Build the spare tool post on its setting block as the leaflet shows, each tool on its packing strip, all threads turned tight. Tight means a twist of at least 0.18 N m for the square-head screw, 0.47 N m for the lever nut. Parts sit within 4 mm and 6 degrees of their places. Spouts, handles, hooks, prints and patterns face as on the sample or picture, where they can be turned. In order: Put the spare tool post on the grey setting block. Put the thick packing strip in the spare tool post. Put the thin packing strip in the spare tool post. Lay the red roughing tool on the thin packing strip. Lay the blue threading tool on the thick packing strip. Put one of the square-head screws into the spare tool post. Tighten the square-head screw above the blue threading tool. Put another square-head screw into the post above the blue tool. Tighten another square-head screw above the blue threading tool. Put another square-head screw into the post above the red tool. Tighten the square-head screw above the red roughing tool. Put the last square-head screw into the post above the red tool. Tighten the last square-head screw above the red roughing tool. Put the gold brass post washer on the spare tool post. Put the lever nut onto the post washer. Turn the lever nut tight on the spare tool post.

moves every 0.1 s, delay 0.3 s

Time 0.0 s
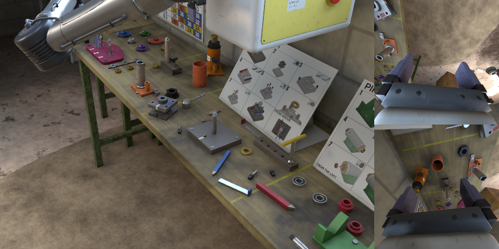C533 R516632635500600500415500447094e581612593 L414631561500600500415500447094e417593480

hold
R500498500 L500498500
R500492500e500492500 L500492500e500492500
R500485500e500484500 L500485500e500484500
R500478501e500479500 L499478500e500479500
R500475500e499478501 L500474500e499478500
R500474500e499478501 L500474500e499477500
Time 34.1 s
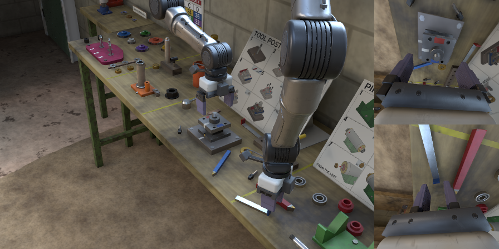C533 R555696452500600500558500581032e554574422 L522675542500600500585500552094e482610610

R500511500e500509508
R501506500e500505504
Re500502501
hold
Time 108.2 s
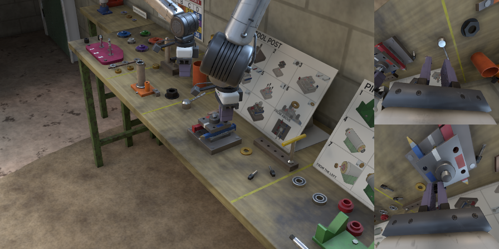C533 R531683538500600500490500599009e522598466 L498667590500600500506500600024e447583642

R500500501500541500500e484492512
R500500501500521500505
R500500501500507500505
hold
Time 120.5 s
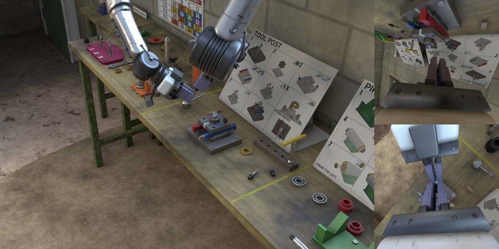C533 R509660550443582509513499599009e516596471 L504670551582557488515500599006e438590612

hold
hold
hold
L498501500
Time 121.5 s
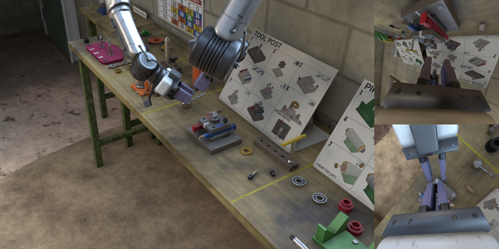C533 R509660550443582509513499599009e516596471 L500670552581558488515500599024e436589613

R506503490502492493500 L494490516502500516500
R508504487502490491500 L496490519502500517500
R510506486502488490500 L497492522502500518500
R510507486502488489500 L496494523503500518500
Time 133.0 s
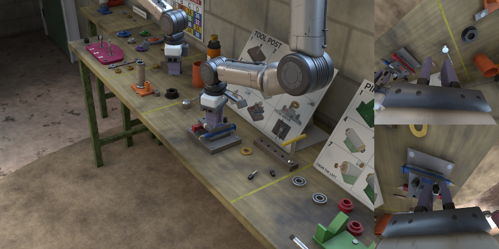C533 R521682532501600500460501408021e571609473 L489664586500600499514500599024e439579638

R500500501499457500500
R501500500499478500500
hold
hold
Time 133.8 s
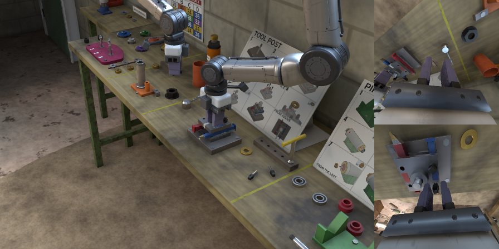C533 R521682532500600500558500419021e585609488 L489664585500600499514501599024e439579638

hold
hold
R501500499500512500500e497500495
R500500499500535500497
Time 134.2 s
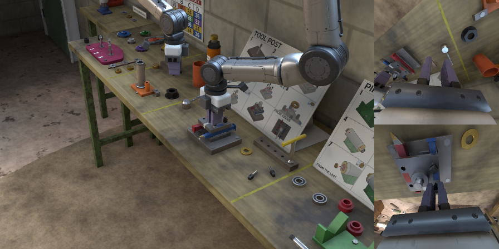C533 R521682532500600500558500418009e585609488 L489664586500600499514501599024e439579638

R500500499500551500500
R500500499500556500500
R500500499500556500500
R500500499500556500500
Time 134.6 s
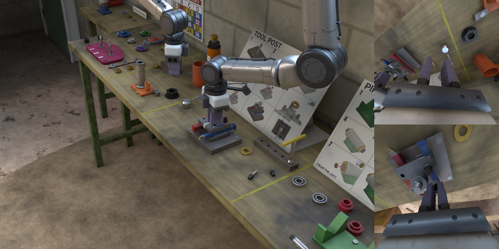C533 R521682532500600500518500402009e579609481 L489664586500600499514501599024e439579638

R500500500500556500500e470496478
R500500500500557500500
R500500500500557501500
R500500500500556501500
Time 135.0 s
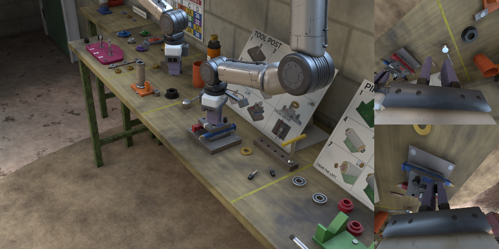C533 R521682532501600500448501414009e569608472 L489664586500600499514501599024e439579638

R500500500500556500500
R500500500500556500500e463491489
R500500500500556500500
R500500500500556500500
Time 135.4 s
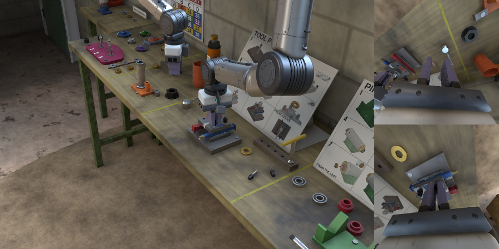C533 R521682532500600500402500481009e555606464 L489664585500600499514501599024e439579638

R500500500500556500500
R500500501500556500500e460487500
R500500501500556500500
R500500501500556501500
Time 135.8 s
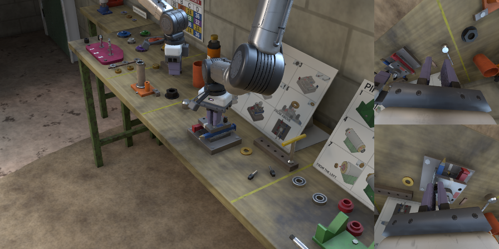C533 R521682532500600500420500560009e538601460 L489664585500600499514501599024e439579638

R500500501500556501500e459482512
R500500501500556500500
R500500501500556500500
R500500501500555500500e462481523
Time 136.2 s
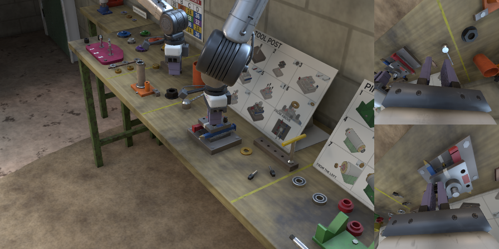C533 R521682532500600500492500600009e520595462 L489664585500600499514501599024e439579638

R500500501500543500500
R500500501500521500500
R500500501500505500500
hold
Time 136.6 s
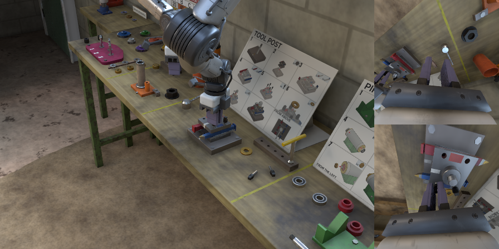C533 R521682532500600500567500575009e503586470 L489664585500600499514501599024e439579638

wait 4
R500500502
hold
hold
R500500502500500500511
hold
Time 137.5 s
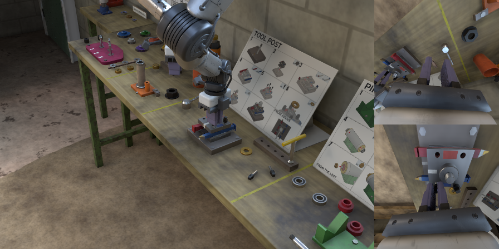C533 R521682532500600500574500568009e499584473 L489664585500600499514501599024e439579638

hold
hold
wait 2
R500500499500488500500
R500500500500466500500
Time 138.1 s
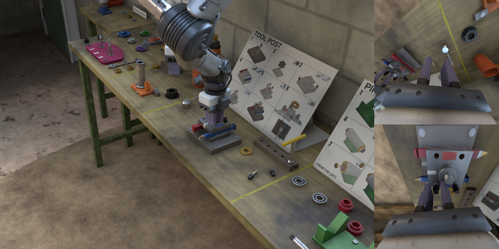C533 R521682533500600500574500567020e499584474 L489664586500600499514501599024e439579638

R500500499500449500500e537520475
R500500499500444500500
R501500499500444501500
R500500500500444501500e544519486
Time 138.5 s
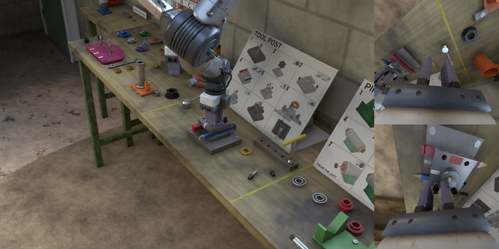C533 R521682533500600500548500588020e503587470 L489664586500600499514501599024e439579638

R500500500500444500500
R500500499500445500500
R500500500500445500500e544515499
R501501500500444500500
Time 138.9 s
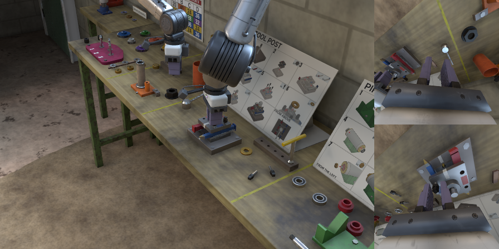C533 R521682532500600500457500590020e526597461 L489664585500600499514501599024e439579638

R501501500500444500500
R500500500500444501500
R500500500500444501500
R500500500500444500500e539510514
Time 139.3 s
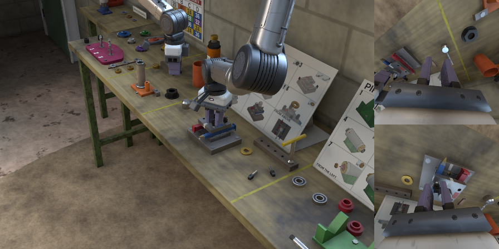C533 R521682532501600500408501539020e540602461 L489664586500600499514501599024e439579638

R500500500500444500500
R500500500500445500500
R500500500500445500500
R500500500499444500500
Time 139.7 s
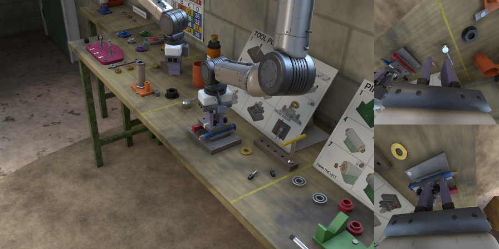C533 R521682532501600500409501458020e556606465 L489664585500600499514501599024e439579638

R501500500499444500500e533503527
R500500501500444500500
R500500501500444501500
R499500500500444501500
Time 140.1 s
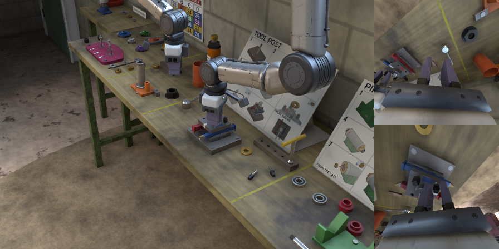C533 R521682532501600500470500405020e570609473 L489664585500600499514501599024e439579638

R501500500500457500500
R500500500500479500500
hold
hold
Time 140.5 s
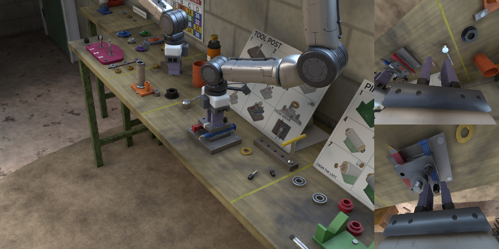C533 R521682532500600501554501416020e585609488 L489664586500600500514500599024e439579638

R500500500499501500488
hold
hold
hold
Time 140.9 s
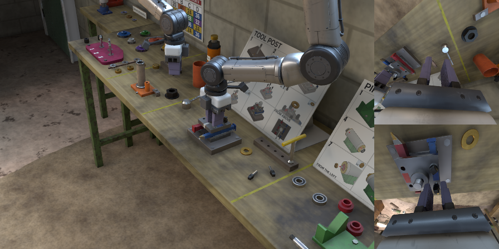C533 R521682532500600501558501418020e585609489 L489664585500600499514501599024e439579638

hold
hold
R500500500500512500500
R500500500500534500497
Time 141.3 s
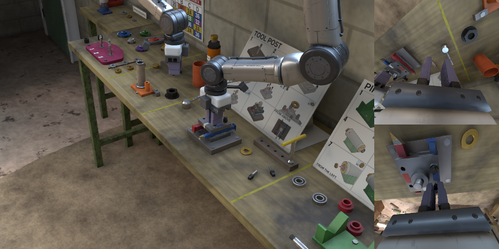C533 R521682532500600500558500418009e585609489 L489664586500600499514501599024e439579638

R500500500500551500500
R500500500500556500500
R500500500500556500500e473499473
R500500500500556500500
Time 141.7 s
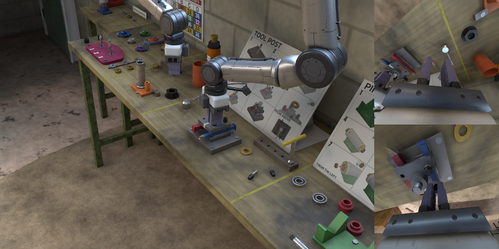C533 R521682532500600500518500402009e579609481 L489664585500600499514501599024e439579638

R500500501500556500500
R500500501500556500500
R500500501500556500500
R500500501500556500500e466493485
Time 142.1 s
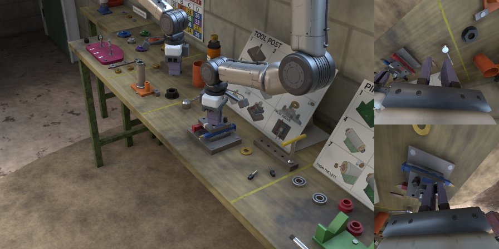C533 R521682532500600500447500415009e570608473 L489664585500600499514501599024e439579638

R500500501500556500500
R500500501500556500500
R500500501500556500500
R500500501500555500500e462490495
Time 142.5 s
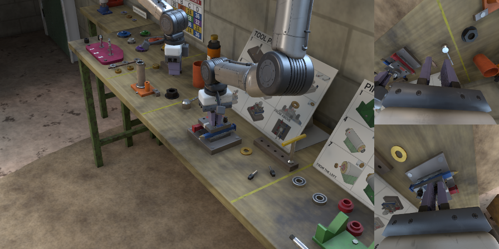C533 R521682532500600500402500482009e555606464 L489664585500600499514501599024e439579638

R500500502500556500500
R500500502500556500500
R500500502500556500500e459485504
R500500502500556500500
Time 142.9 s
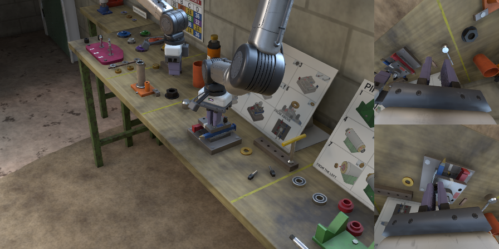C533 R521682532500600500420500560009e538601460 L489664585500600499514501599024e439579638

R500500502500556500500
R500500502500555500500
R500500502500555500500e462481519
R500500502501556500500
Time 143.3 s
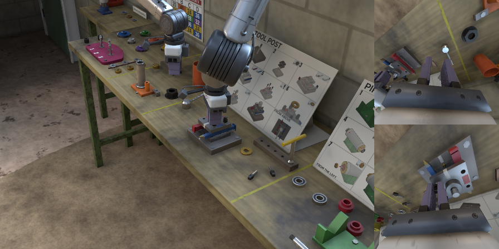C533 R521683532500600500492501600009e520595462 L489664585500600499514501599024e439579638

R500500502501544500500
R500500501500521501500
R500500501500505501500
hold
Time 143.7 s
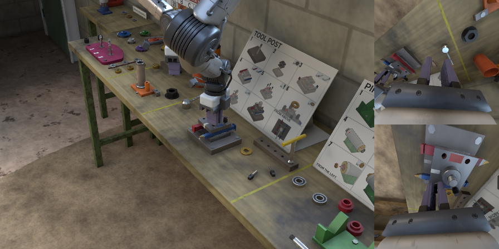C533 R521683532500600500567500574009e503586470 L489664585500600499514501599024e439579638

hold
R500500501500499500511
hold
hold
hold
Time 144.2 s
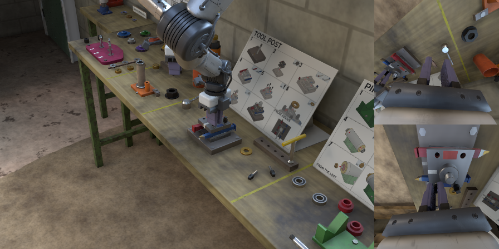C533 R521683532500600500574501567009e499584474 L489664585500600499514501599024e439579638

hold
hold
R500500500500488500500
R500500500500466500500e524514481
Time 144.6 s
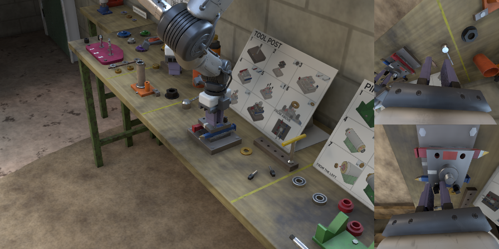C533 R521683532500600500574500568020e499584474 L489664586500600499514501599024e439579638

R500500500500449500500
R501500499500444500500
R500500500500444500500e543520481
R500500499500444500500
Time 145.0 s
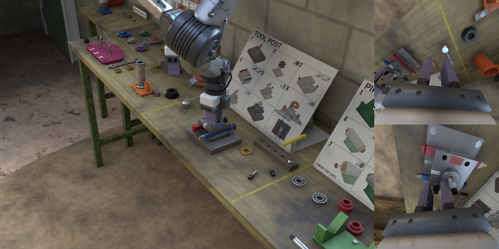C533 R521683532500600500548500588020e504587470 L489664586500600499514501599024e439579638

R501500499500444500500
R500500500500445501500e544516495
R500501500500445501500
R501501500500444500500
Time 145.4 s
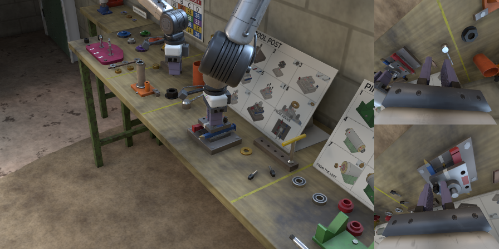C533 R521682532501600499467501594020e521595462 L489664585500600499514501599024e439579638

R500500500500444500500
R500500500500444500500e541512509
R500500500500444501500
R501500500500444501500
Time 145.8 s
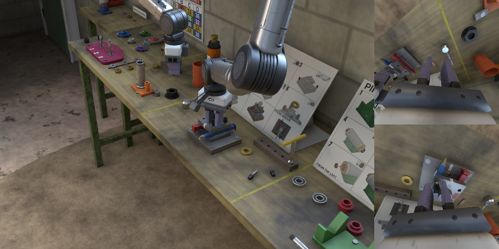C533 R521683532501600500408501539020e539602461 L489664585500600499514501599024e439579638

R500500500500445500500
R500500500500445500500
R500500501500444500500e535506523
R500500501500444500500
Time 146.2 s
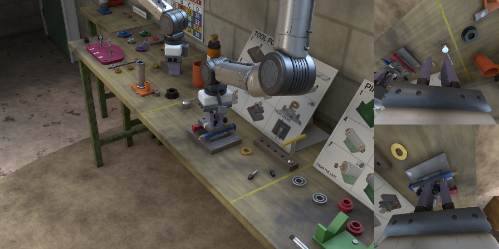C533 R521682532500600500409500458020e556606465 L489664585500600499514501599024e439579638

R500501500499444500500
R500500499499445500500
R500500500500445500500
R500500501500444501500
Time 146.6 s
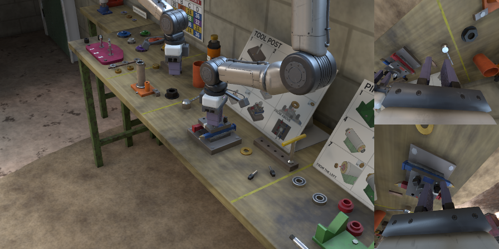C533 R521682532501600501470501404020e571609474 L489664586500600500514500599024e439579638

R500500500500456501500
R501500500500479500500
hold
R499500500
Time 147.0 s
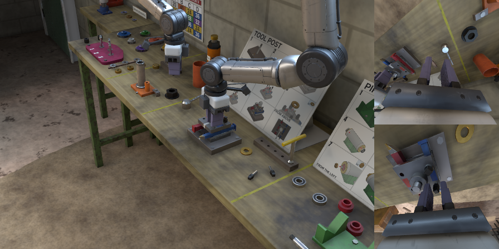C533 R521683532500600501549501413020e583609485 L489664586500600499514501599024e439579638

R500500501500501500496
hold
hold
hold
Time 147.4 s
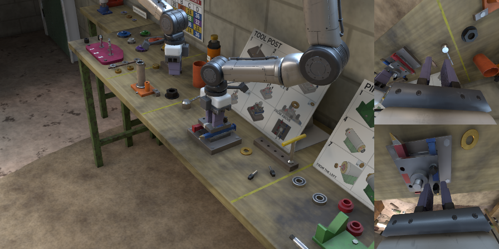C533 R521683532500600501558500418020e585609489 L489664585500600499514501599024e439579638

R500500500500500500496
hold
R500500499500500500497
hold
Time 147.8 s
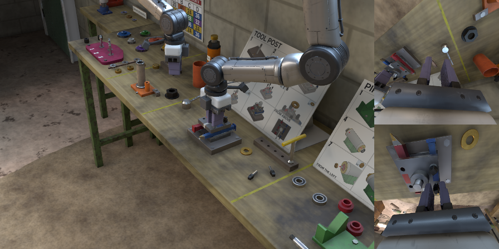C533 R521683532500600501557501418012e585609489 L489664585500600499514501599024e439579638

R500500499499500500497
hold
R500500499500512500500e497500495
R500500499500534500500
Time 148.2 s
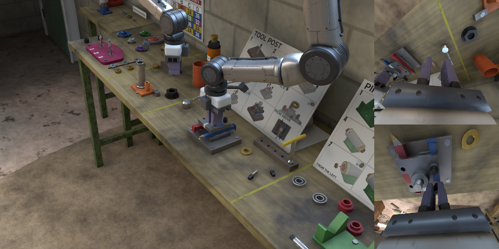C533 R521683533500600501557501418009e585609488 L489664586500600499514501599024e439579638

R499500500500550500500
R499500500500555500500
R499500500500556500500
R499500500500556500500
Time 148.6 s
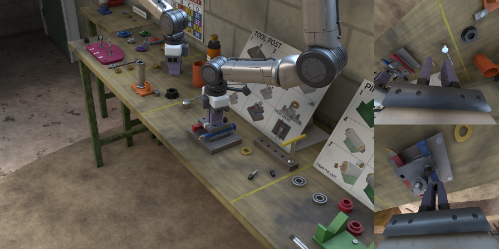C533 R521683532500600500528500404009e582609485 L489664586500600499514501599024e439579638

R499500500500556500500e470497477
R499500501500556500500
R499500501500556500500
R499499501500556500500
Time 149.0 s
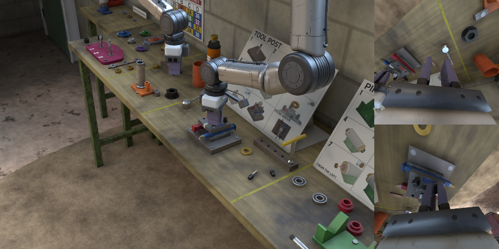C533 R521683532501600500449500414009e570608473 L489664585500600499514501599024e439579638

R499499501500556500500
R500499502501556500500e464491488
R500499502501556500500
R500499502500556500500
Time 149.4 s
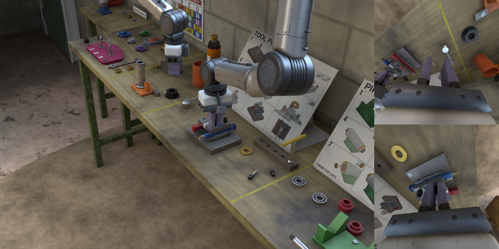C533 R521683532501600500402500479009e555606465 L489664585500600499514501599024e439579638

R500499502500556500500
R500499502500556500500e461486500
R500499502500555500500
R500499502501555500500
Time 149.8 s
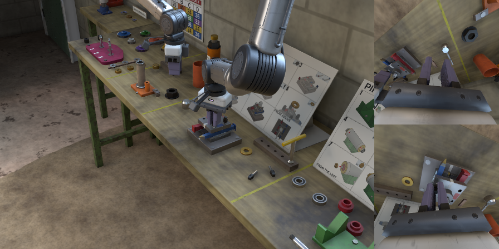C533 R521683532500600499426501567009e534600460 L489664585500600499514501599024e439579638

R500499502501556500500
R501499502500556500500e459483514
R501499502500555500500
R501499502500555500500
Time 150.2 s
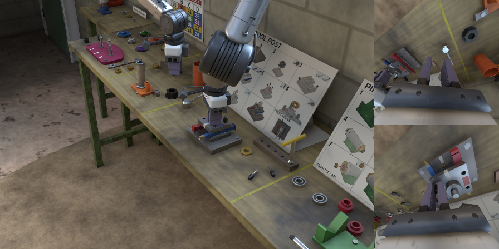C533 R521683532500600500488500599009e521595462 L489664585500600499514501599024e439579638

R501499501500544500500
R500499501500523500500e487492510
R500499501500507500497
hold
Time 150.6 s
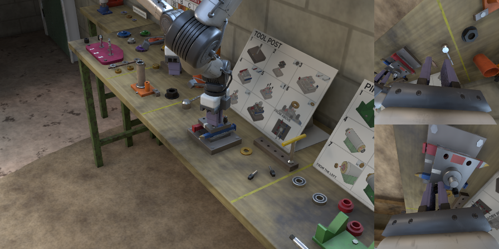C533 R521683532500600499563501578011e504587470 L489664585500600499514501599024e439579638

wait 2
R500499501501501500505
hold
R500499501500500500500
hold
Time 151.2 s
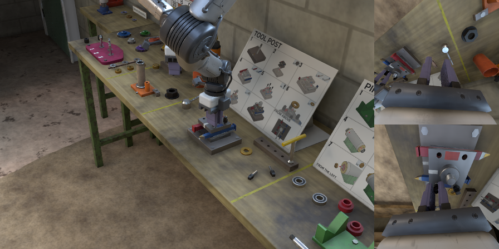C533 R521683532500600499571501570011e501585472 L489664585500600499514501599024e439579638

hold
R500499501500501500511
hold
hold
hold
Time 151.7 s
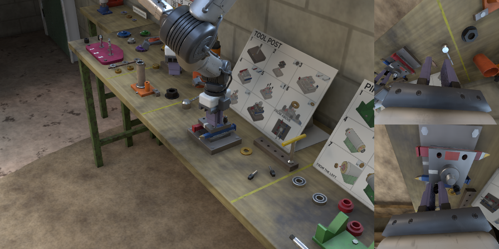C533 R521683532500600500571500570016e501585472 L489664585500600499514501599024e439579638

hold
R500496500
R500490500
R500482500
R500478500
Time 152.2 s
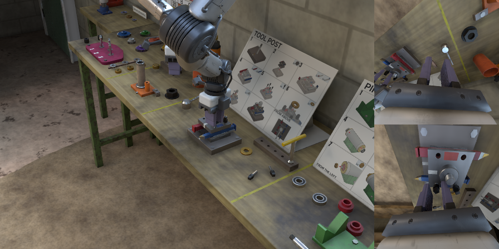C533 R521682532500600500572501570022e500585473 L489664586500600499514501599024e439579638

R500481500
R500487500
R500493500
hold
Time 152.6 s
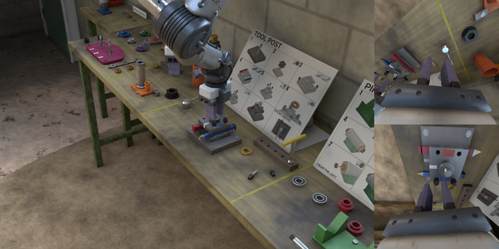C533 R521674532500600500572501570022e497581470 L489664585500600499514501599024e439579638

hold
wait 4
R500500499
hold
hold
